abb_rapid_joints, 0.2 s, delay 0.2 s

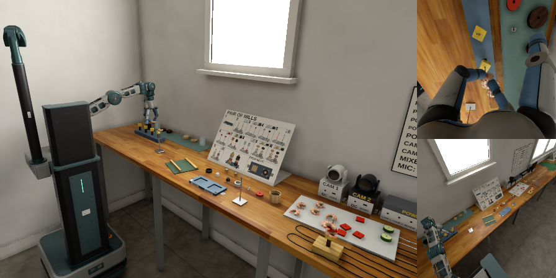R joints 60 39 57 28 -17 93 59, 79 -666 1007, -2 -2 -100, -78 -63 3, 13, tips 0 -16 157, 111 0 149, 0 17 157, -110 0 148. Torso joints 588. Base. Camera -1693 415 1558, 68 -66 -33, -69 -72 2
MoveAbsJ [59.7,39.3,57.3,28.3,-16.6,93.0,58.9], vmax, fine, tool0;
g_MoveTo 13.3;
Set_thumb [0.0,-15.8,157.4];
Set_index [111.0,0.0,148.5];
Set_middle [0.0,16.5,157.4];
Set_ring [-110.5,0.0,148.4];
Set_torso [587.8];
Set_base [0.0,0.0,0.0];

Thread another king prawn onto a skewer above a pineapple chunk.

MoveAbsJ [52.2,49.1,67.0,19.4,-21.5,92.3,61.5], vmax, fine, tool0;
g_MoveTo 0.0;
Set_thumb [0.0,-13.5,156.1];
Set_index [110.6,0.0,148.9];
Set_middle [0.0,10.7,154.4];
Set_ring [-110.1,0.0,148.6];
Set_base [0.1,0.0,0.0];
